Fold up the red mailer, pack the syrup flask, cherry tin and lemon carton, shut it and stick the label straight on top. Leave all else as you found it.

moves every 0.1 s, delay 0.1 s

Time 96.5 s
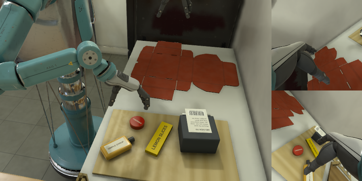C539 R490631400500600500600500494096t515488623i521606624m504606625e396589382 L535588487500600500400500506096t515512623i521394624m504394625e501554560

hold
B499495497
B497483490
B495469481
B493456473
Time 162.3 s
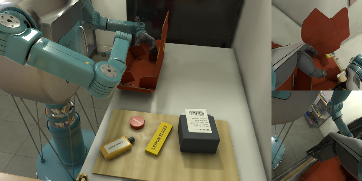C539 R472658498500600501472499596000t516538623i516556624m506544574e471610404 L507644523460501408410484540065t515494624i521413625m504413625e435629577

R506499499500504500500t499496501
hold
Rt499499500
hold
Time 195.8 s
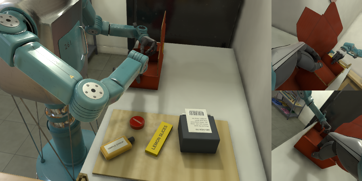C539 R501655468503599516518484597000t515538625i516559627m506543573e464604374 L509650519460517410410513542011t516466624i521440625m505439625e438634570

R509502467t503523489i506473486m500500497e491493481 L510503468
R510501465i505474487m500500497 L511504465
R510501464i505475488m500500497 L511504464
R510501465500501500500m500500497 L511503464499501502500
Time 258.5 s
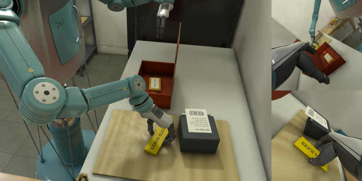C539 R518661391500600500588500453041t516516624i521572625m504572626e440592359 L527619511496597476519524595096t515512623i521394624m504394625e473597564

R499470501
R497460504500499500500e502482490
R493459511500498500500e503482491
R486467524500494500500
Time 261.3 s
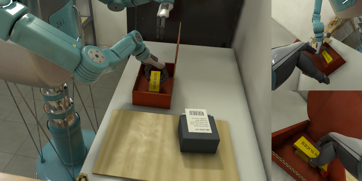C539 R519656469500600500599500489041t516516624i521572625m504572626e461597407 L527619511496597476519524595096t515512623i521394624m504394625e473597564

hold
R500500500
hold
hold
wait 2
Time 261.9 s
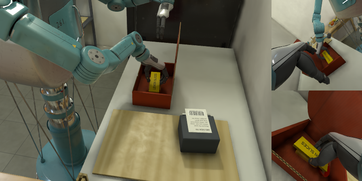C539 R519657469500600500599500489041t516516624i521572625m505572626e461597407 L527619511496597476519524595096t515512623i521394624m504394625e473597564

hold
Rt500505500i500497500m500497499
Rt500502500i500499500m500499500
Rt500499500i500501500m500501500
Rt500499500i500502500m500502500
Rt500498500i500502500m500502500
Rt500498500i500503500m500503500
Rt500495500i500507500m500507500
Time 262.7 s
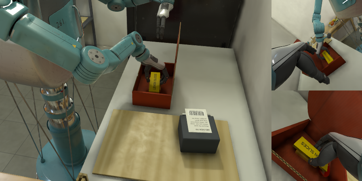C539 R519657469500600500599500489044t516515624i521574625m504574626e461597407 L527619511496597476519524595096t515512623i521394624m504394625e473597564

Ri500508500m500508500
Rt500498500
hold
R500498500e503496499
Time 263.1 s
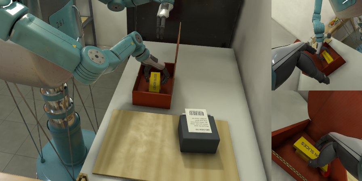C539 R519657469500600500599500489057t515510624i521582625m504582626e461597407 L527619511496597476519524595096t515512623i521394624m504394625e473597564

R500485500
R500470500
R500459500
R500454499500500499500t500504500i500497500m500497500
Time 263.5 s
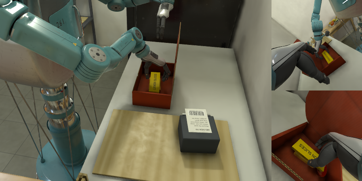C539 R519653469500600500599500489057t515511624i521583625m504583626e463594406 L527619511495597476519524595096t515512623i521394624m504394625e473597564

R499451499500499495500t500505500i500495500m500495500e509482489
R498451498502499490500t500503500i500499500m500499500e507483486
R496458497503498483500t500506499i500497499m500498499e502491481
R495465496504498477500t500501500i500499500e498498479
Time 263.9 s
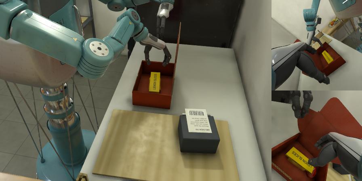C539 R519630469508600501599492490050t516514624i521579625m504579626e466587401 L527619511496597476519524595096t515512623i521394624m504394625e473597564

R494471496505498475500t500504500i500496500m500497500e495502479
R494474496506497475500t500499500i500499500m500499500e493503480
R494477496506497475500e493504482
R495477495505497475500i500501500
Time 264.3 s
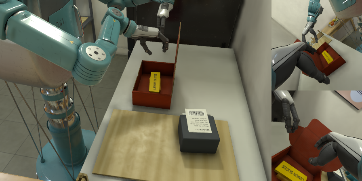C539 R518618467538592508592463491045t516517624i521577625m504578625e464587392 L527619511495597476519524595096t515512623i521394624m504394625e473597564

R496477495505497475500
R497476495505497475500
R503473489505498478500e495496484
R511471482504498482500e497489479
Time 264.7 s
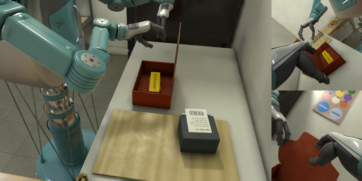C539 R517606466568571517573432491047t516516624i521578625m504578625e461589386 L527619511496597476519524595096t515512623i521394624m504394625e473597564

R517474479502499489500e498485478
R518481480e499485482
R512489487
R505496495
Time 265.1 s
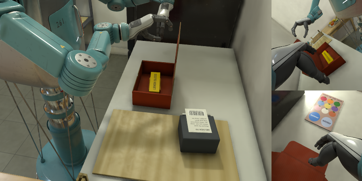C539 R524593457582554521557418489047t516516624i521578625m504578625e460583377 L527619511496597476519524595096t515512623i521394624m504394625e473597564

hold
hold
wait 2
R499501501
hold
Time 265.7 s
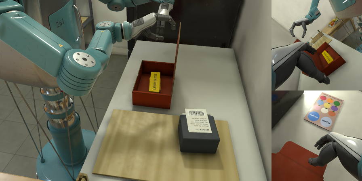C539 R525592456582554521557418489047t516516624i521578625m504578625e460583376 L527619511496597476519524595096t515512623i521394624m504394625e473597564

R500501500
hold
hold
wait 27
L496515491504498500500t500492502i500502501m500502500
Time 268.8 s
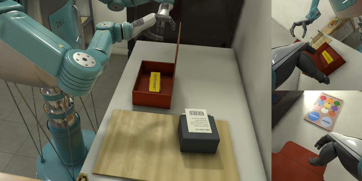C539 R525593456582554521557418489047t516516624i521578625m504578625e460583376 L527619511496597476519524595096t515512623i521394624m504394625e473597564

R501501500 L493530481509497499500t500486502i500508501m500508500
R508504501 L490541474512496498500t500483501i500511501m500512500
R516508503 L489545472512495498500t500487500i500512500m500512500
R520511504 L490548475511496498500t500489500i500511500m500512500
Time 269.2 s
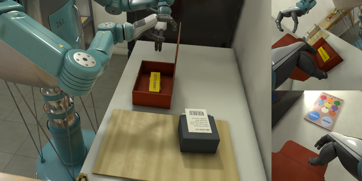C539 R527594457582554521557418489047t516516624i521578625m504578625e460583377 L523633503498599489515511598078t515497625i521404625m504403625e470601562

R520511504 L492547480509497498500t500488500i500512500m500512500
R517510504e504500508 L495542489505498499500t500485500i500512500m500512500
R514509504 L498534497t500488500i500512500m500512500
R508505503 L500520500t500491500i501512500m500512500
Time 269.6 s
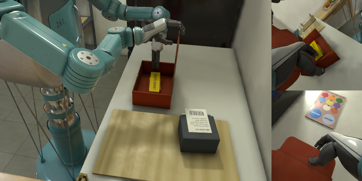C539 R535598458582554521557418489047t516516624i521578625m504578625e462584380 L521650496500600500511500599053t515485625i521417625m504416625e467607557

Lt500491500i501512500m500512500
R500500499 L500500500t500492500i500512500m500512500
Rt500502500i500498500m500498500 Lt500495499i500505499m500503499
Rt500505500i500495500m500495500 Lt500500499i500502500m500502500
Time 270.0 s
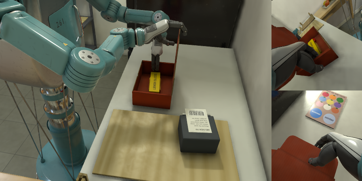C539 R537599459582554521557418489047t516516624i521578625m504578625e462584382 L521655496500600500511500599024t515472625i521434626m504433626e466608556

Lt500497500i500505500m500505500
Rt500504500i500495500m500496500 Lt500498500i500503500m500505500
Rt499503500i500496500m500496500 Li500505500m500505500
Rt499503500i500496500m500496500 Lt500497500i500505500m500505500
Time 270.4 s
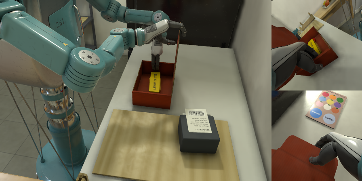C539 R537599459582554521557418489037t516521624i521572625m504572625e462584382 L521655496500600500511500599018t515470624i521438625m504437625e466608556

Rt500503500i500496500m500496500 Lt500497500m500505500
Rt500504500i500496500m500496500 Lt500497500i500505500m500505500
Ri500496500m500496500 Lt500496500i500505500m500506500
Rt500504500i500495500m500496500 Li500505500m500500499
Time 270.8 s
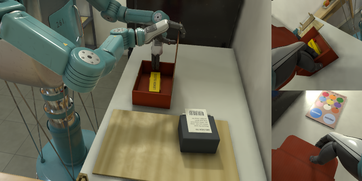C539 R537599459582554521557418489028t515524624i521567625m505567625e462584382 L521655496500600500511500599009t515467624i521443626m504442626e466608556

Rt500504500i500495500m500496500 Lt500501500i500506500m500499499
Rt500504500i500495500m500496500 Lt501490497i499507497m500505498
Rt500504500i500495500m500496500 Lt502477491i498515493m500510497
Rt500499500i500501500m500496500 Lt504465483i498522487m501513494
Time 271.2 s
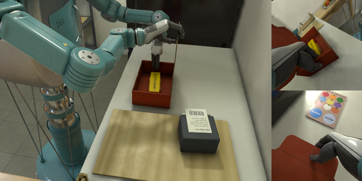C539 R537599459582554521557418489020t515528624i521563626m505563625e462584382 L521655496500600500511500599007t515467624i521446626m504443625e466608556

Ri500501500m500496500 Lm501512494
Rm500495500 Lm501512494
Rm500495500
Rm500495500
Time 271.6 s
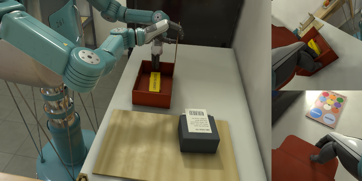C539 R537599459581554521557419489018t515527624i521564626m505557625e462584382 L521655497500600500511500599004t515464624i521447625m505445625e466608556

Rm500495500
Rt500501500i500498499m499500500
Rt501515497i500489497m500497498
Rt503528491i499481494m500493496
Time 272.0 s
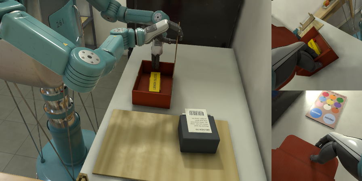C539 R537599459582554521557419489016t515527624i521563626m504553625e462584382 L521655497500600500511500599004t515464624i521447625m505445625e466608556

Rt504535485i499477490m501490494
hold
Rt501528487i497481492m501489495
Ri493484493m500490495
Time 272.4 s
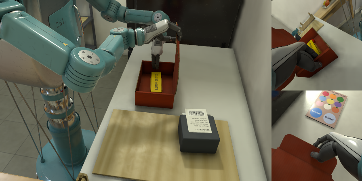C539 R536600459581555522558419488000t520537623i527554623m505550623e462584382 L521655496500600500511500599004t515464623i521446625m505445625e466608556

hold
hold
R499502500500500498500
R497503500500500497500
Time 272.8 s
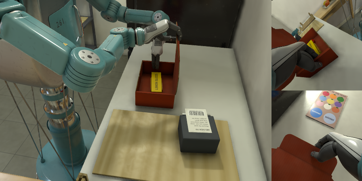C539 R536600459581555522558419489000t519538622i522554624m507550624e462584382 L521655496500600500511500599003t515464623i521446625m505445625e466608556

R496504500499500497500t498526487m498489493
R496506500499500497500
R498509500499500496500
R500512499499501495500
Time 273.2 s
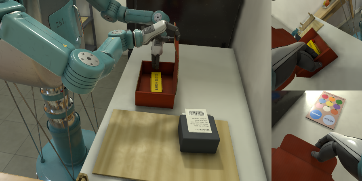C539 R535600459583551522554417489000t519539622i523554624m508550624e462585382 L521655496500600500511500599004t515464623i521446625m505445625e466608556

R502514499499501495500t498524488
R502516499498500496500t497522489m497487492
R502518499498500496500
R502519498499500495500t497519492m498484491 Lm500513494
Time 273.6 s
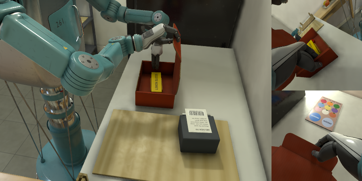C539 R535603459587545521548413490000t519543620i523555624m506552625e461588383 L521655496500600500511500599003t515464623i521446625m505445625e466608556

R503520498499501495500e498508506
R503521497498501496500t497516493i497482491m502483489
R504520497498500496500
R504518497499500496500t498519491i498484492m502481488
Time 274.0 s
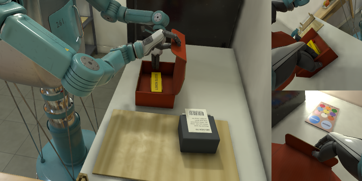C539 R536607459591537520539408492000t517541622i520553623m504553626e460591385 L521655496500600499511500599003t515464623i521446625m504445625e466609556

R504517497499501496500
R504517496499501496500
R503517496499500497500t499522489
R503516496500500498500
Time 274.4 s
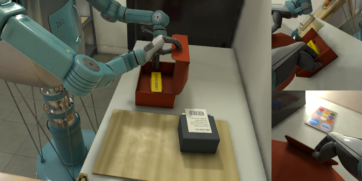C539 R538611459593530520531405494000t516539622i518551623m504554625e459594388 L521655496500600499511501599003t515464623i521446625m504445625e466608556

R503516496500501499500t499523489i502487494m502480487
R503517496500501499500
Rt503526486i502486493m501485493
R499511496t502520491i502488494m501488495 Lt503476490i499517492m500510495
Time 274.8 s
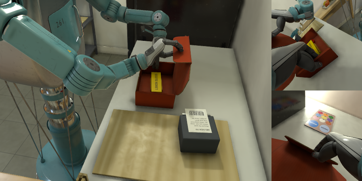C539 R539614459595523519525403495000t515539622i518552623m504556626e459596392 L521655496500600499511501599003t515464623i521446625m504445625e466608556

R491506497501500505500t501507497i501496498m501495498 Lt501491498i500506498m500504499
R483500499501500506500t500499500i500500499m501499499e497498487 Lt500501500i500499500m500499500
R480492501501500508500t500498500i499500500m500499499e498495485 Lt500501500i500499500
R482484501502500509500t500498500i499500500m500500499e499493483 Lt500501499i500498499m500498499
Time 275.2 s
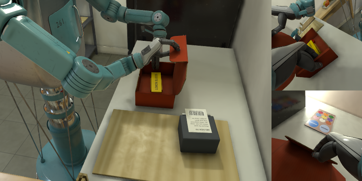C539 R535613459595526519528404494003t516539622i518554623m503558627e458596390 L521655496500600500511500599006t515465624i521445626m504444626e466609556

R480477498502500508500t500497500i500501500m500501499e498491481 Lt500502500i500498500m500498500
R476475496502500508500t500494501i500506500m500507500e497491480 Lt500505500i500494500m500493500
R476477495501500506500t500488501i501515501m501512500e497492483 Lt500509500i500489500m501489500
R480484496501500504500t500490502i502514502 Lt500506501i500492500m500492500
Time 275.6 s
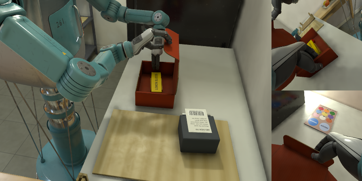C539 R525604458590538520540409492011t516534623i517558623m503562626e457592382 L521655497500600500511500599015t515469624i521440625m504438625e466608556

R489492497t500492501i503508502
hold
R500500500i502500500
Ri501501500
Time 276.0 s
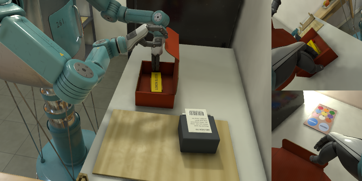C539 R521601457590540520542410491030t516524624i520569625m504570626e456591379 L521655497500600500511500599026t515474625i521433625m504432625e466608556

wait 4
L500499500
hold
L500500500
hold
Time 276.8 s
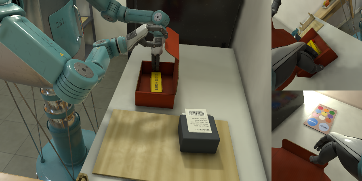C539 R521601457590540520542410491031t515524624i521570625m504570626e456591379 L521655496500600500511500599026t515474625i521433625m504432625e466608556

R498500495503500502500t500495500i500505500m500505500 L500492500
R494500487509502505500 L500478500
R491501478515504507500 L501464501499497501500t500504500i500495500m500496500
R488501472519505509500e484505482 L502457502496493502500t500505500i500494500m500495500
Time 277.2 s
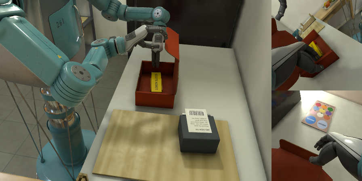C539 R519601454588542522546413482039t515520624i521574625m504574626e455592377 L521649496500600500510500599026t515474625i521433625m504432625e467607557

R488501470521505510500e482503479 L504463504493488504500
R489501469522505510500e481503479 L506477507490483506500
R492504470522505510500t500502500i500498500m500499500e480503480 L506488508488480507500
R497507472522505510500t500508499i500495499m500497499e482502483 L507492507487479507500
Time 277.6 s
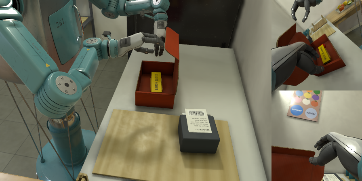C539 R514602441583547530555431454041t515519624i521575625m504575626e447594368 L523635498495599487489512599036t515478625i521427625m504428625e466605561

R504510474522505510500t500503500i500498500m500498500e484500486 L507492507487479507500
R510514475521505510500t500508499i500495499m500496499e487499489 L506493508487479507500
R515516476521506510500t500497500i500501500m500500501e489499490 L506493508487478506500
R516517477522505510500t500497501m500501500e490499491 L506494508487478507500
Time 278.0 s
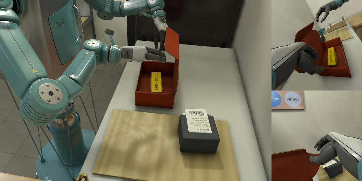C539 R516607430579547539559458431030t515526623i521570625m504571625e440594361 L525632501492594466458527586036t515478625i521427625m504427625e459609564

R516517477522505510500m500501500e490498491 L505493507487479507500
R516518476521505510500e489499492 L505493507487479507500
R519518484518504508500e492507500 L505494507487479506500
R523517497512503506500e500514512 L505494507488479506500
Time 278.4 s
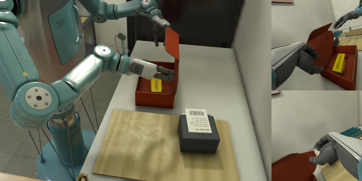C539 R522613422576545548558488419036t515521625i521572625m504572625e435593357 L527628503495586449433535565036t515478625i521427625m504427625e449613565

R524516508506502503500e506518521 L505494507488479507500
R522514512e509515522 L505493507487478507500
R515510510e508510516 L504494506487478507500
R507503505 L504493506487479506500
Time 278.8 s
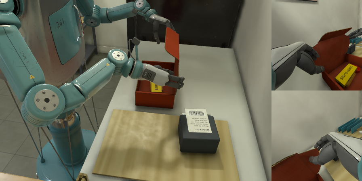C539 R533621424575543551556501417036t515521625i521572625m504572625e437600364 L530625506508573432411536529036t515478625i521427625m504427625e440617563

L504493506487479506500e481513477
L504493505487479507500
L504494505487479507500
L505494505488479507500
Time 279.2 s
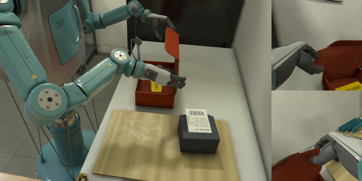C539 R534621425575543551556501417036t515521625i521572625m504572625e438601366 L533621508524561424405529493036t515478625i521427625m504427625e431623554

L504494505488478507500e488509471
L504493505487478507500e490506476
R500500500 L504493505487479507500e493504475
L504493504487479507500e495504472
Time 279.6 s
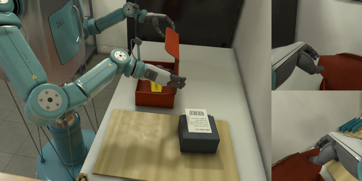C539 R534621425575543551556501417036t515521625i521572625m504572625e438601366 L535618510543550425410515459036t515478625i521427625m504427625e426627542

L508497499489481506500e500503471
L514503490492486504500e507502473
L518508483495492502500e511500480
L518511480498496501500e512500491
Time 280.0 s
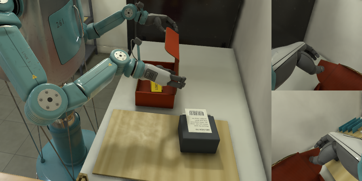C539 R534621425575543551556501417036t515521625i521572625m504572625e438601366 L540618508557543430422500437036t515478625i521427625m504427625e426628530

Rt500506499i500497500m500495500 L513509484t500493500i500505500m500505500e510499498
Rt500506499 L505505493
Rt500505500i500497500m500495500 Lt500493500i500505500m500505500
Rt500503500i500497500m500495500 L500501500t500494500i500505500m500505500
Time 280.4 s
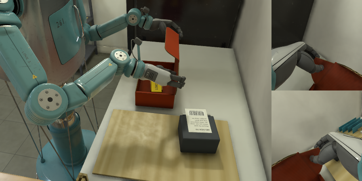C539 R534621425575543551556500417028t515526624i521570625m504568625e438601366 L545621503558542431424499435027t515473625i521431625m504432625e430627528

Rt500502500i500497500m500495500 Lt500495500i500505500m500505500
Rt500503500i500497500m500495500 L500500500t500495500i500505500m500505500
Rt500503500i500497500m500495500 Lt500495500i500505500m500505500
Rt500503500i500497500m500495500 Lt500495500i500505500m500506500
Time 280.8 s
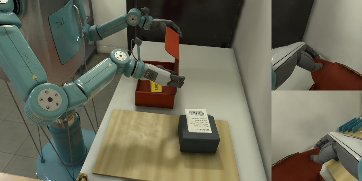C539 R534621425575543551556501417020t516529624i521566625m504562625e438601366 L545621503558542431424500436015t515467625i521437625m504437626e430627528

Rt500503500i500497500m500495500 Lt500499500i500505500m500500499
Rt499503500i500497500m500495500 Lt500500499i500506500
Rt499501500i500497500m500500499 Lt500492498i500504499m500504499
Rt500499500i500497500m500501499 Lt502478492i499511495m500509497
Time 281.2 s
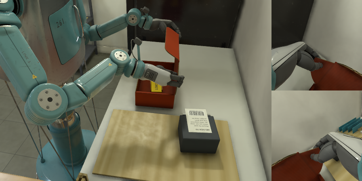C539 R534621425575543551556501417015t515531624i521563625m504558626e438601366 L545621503558542431423500436012t515466625i521441626m504438625e430627528

Ri500496500 Lt503471488i499515493m501511496
Lt504474489i499513494
Rt500499500i500496500 Lt504474488i500513494m501510496
Ri500496500 Lt505473487i499514493
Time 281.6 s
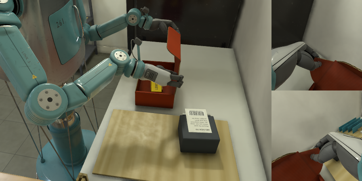C539 R534621425575543551556500417014t515531624i521559625m504560625e438601366 L544621503558543430423499436001t514460623i520446624m505442625e430627528

Ri500496500 Lt505470485i499516493m500511495
Rt500506499i500497499m500499500 Li499516492
Rt502520494i499490496m500494498 Lt506470484i500517492m500511494
Rt503531487i499483491m500490495 Lm500512494
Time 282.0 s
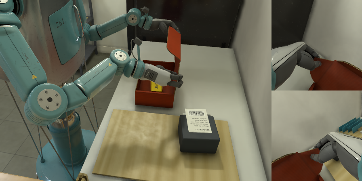C539 R534621425575543551556501417012t515531624i521556625m504559625e438601366 L544621503558543430423499436000t514459623i521446624m504442625e430627528

Rt503523490i499486493m500493496
Rt503519492i500489495
Rt504521490i500487494m501493497
Rt504525488i499485492m501492496
